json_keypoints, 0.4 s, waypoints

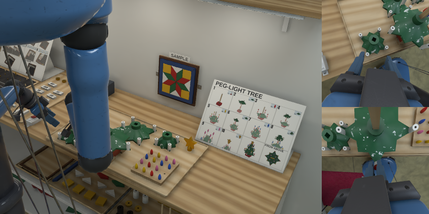R 351 -21 137, 28 -1 -96, -1 -100 0, 12. L 408 196 140, 45 -38 -81, -64 -77 0, 62. Base. Camera -604 -678 989, 80 30 -52, 37 -93 4
{"right": {"points": [317.3, -19.7, 252.1, 351.1, -4.8, 136.9, 350.6, -36.3, 137.0]}, "left": {"points": [353.7, 241.4, 237.2, 381.7, 164.1, 140.6, 434.5, 227.2, 140.4]}, "base": [0.0, 0.0, 0.000]}

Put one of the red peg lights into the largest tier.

{"right": {"points": [314.9, -20.4, 245.6, 348.6, -11.3, 130.3, 348.3, -31.3, 130.4]}, "left": {"points": [353.8, 241.5, 237.2, 381.8, 164.2, 140.5, 434.6, 227.3, 140.4]}, "base": [-0.1, 0.0, 0.000]}
